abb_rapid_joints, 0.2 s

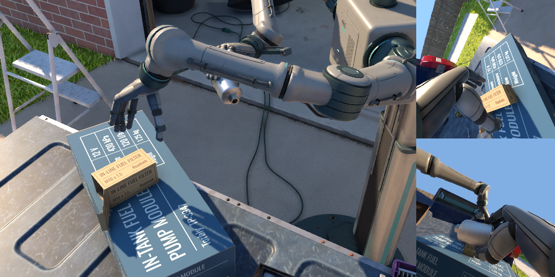R joints 122 30 60 128 -29 58 -52, 482 145 313, 47 71 -53, 54 24 81, 48, tips 16 15 122, 21 78 123, 4 77 123, -13 72 119, -28 73 107. L joints 115 44 79 63 75 86 126, 679 291 303, 7 35 -93, -73 65 19, 89, tips 14 5 122, 21 -99 120, 4 -100 123, -13 -101 119, -28 -98 100. Torso joints 781. Camera 571 1088 948, -3 -76 -65, -99 9 -5
T_ROB_R: MoveAbsJ [122.4,30.1,60.4,127.9,-29.2,58.2,-51.6], vmax, fine, tool0;
T_ROB_R: g_MoveTo 47.8;
T_ROB_R: Set_thumb [15.6,14.9,122.1];
T_ROB_R: Set_index [20.9,78.5,123.2];
T_ROB_R: Set_middle [4.0,77.0,122.5];
T_ROB_R: Set_ring [-12.6,72.0,119.2];
T_ROB_R: Set_little [-28.0,73.4,107.3];
T_ROB_L: MoveAbsJ [114.7,43.5,78.5,63.4,74.8,86.1,125.5], vmax, fine, tool0;
T_ROB_L: g_MoveTo 89.3;
T_ROB_L: Set_thumb [14.5,4.7,122.2];
T_ROB_L: Set_index [21.3,-99.2,120.4];
T_ROB_L: Set_middle [4.3,-100.1,122.8];
T_ROB_L: Set_ring [-12.6,-100.6,119.2];
T_ROB_L: Set_little [-27.7,-97.9,100.4];
Set_torso [781.0];

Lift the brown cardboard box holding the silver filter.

T_ROB_R: MoveAbsJ [117.8,39.6,61.4,129.7,-40.6,44.6,-41.4], vmax, fine, tool0;
T_ROB_R: g_MoveTo 33.2;
T_ROB_R: Set_thumb [15.6,32.9,118.1];
T_ROB_R: Set_index [20.4,65.2,121.9];
T_ROB_R: Set_middle [4.2,72.3,121.7];
T_ROB_R: Set_ring [-12.4,70.4,118.8];
T_ROB_R: Set_little [-27.9,73.5,107.3];
T_ROB_L: MoveAbsJ [110.4,46.4,81.5,63.8,76.9,76.2,119.6], vmax, fine, tool0;
T_ROB_L: g_MoveTo 89.4;
T_ROB_L: Set_thumb [14.5,4.6,122.3];
T_ROB_L: Set_index [21.3,-99.5,120.9];
T_ROB_L: Set_middle [4.3,-100.3,122.7];
T_ROB_L: Set_ring [-12.5,-100.8,119.2];
T_ROB_L: Set_little [-27.7,-98.0,100.2];
